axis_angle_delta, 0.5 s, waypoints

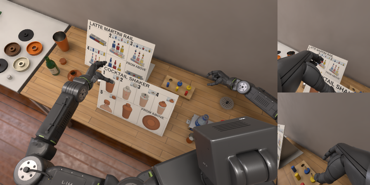R 483 -362 180, 29 68 -67, 92 -40 0, 26, tips 12 12 105, 13 66 105, 5 36 62, -8 34 55, -18 33 50. L 579 150 409, 1 -77 -64, -100 -1 0, 81, tips 13 10 103, 18 -89 104, 3 -90 105, -11 -90 102, -23 -88 86. Base. Camera 78 190 1243, 40 -14 -91, -34 -94 0

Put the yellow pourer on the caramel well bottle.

right position: 3.6 1.5 -10.5; rotation: -0.23 0.05 0.97 12.7; gripper: 2.6; thumb: 0.0 0.0 0.0; index: 0.0 0.1 0.0; middle: 0.0 0.0 0.0; ring: 0.0 0.0 -0.1; little: 0.0 0.0 -0.1
left position: -0.1 0.1 0.0; rotation: -0.95 -0.23 -0.22 0.1; thumb: 0.0 0.0 0.0; little: -0.1 0.0 0.0
base: 0.0 0.0 0.0
